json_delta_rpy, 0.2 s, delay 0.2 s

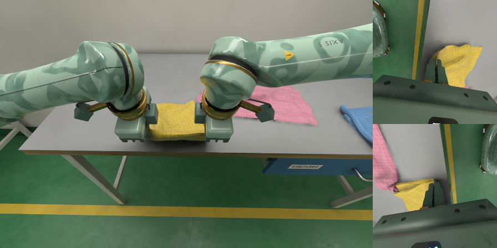R 502 -60 200, 23 2 -97, -97 2 -23, 2. L 504 106 199, 24 -1 -97, 97 -1 24, 4. Base. Head 0 48. Camera 252 0 515, 67 0 -74, 0 -100 0

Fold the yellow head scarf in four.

{"right": {"position": {"x": -4.2, "y": 0.0, "z": -9.1}, "rotation": {"roll": 0.0, "pitch": 0.7, "yaw": 0.0}, "grip": 0.00}, "left": {"position": {"x": -4.1, "y": 0.0, "z": -10.0}, "rotation": {"roll": 0.0, "pitch": 0.6, "yaw": 0.0}, "grip": 0.04}}
